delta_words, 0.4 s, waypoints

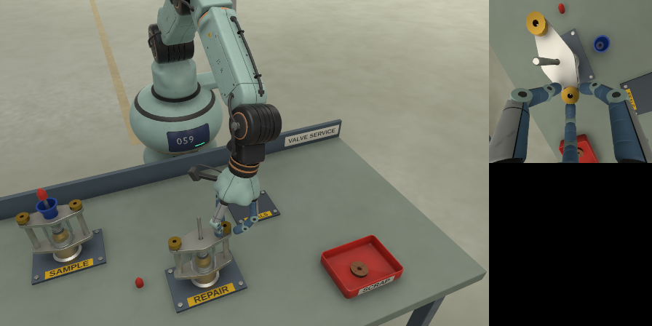R -40 600 554, -24 97 -10, 52 22 82, 33, tips 0 -25 146, 21 12 146, -21 12 146. Base. Camera 1566, 0 61 79, 100 0 0

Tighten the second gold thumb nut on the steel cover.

R left 1 down 1 away 1 tipaway 11 ccw 45 tipleft 3 close 8t500505501i496497501m504498501 B500500500
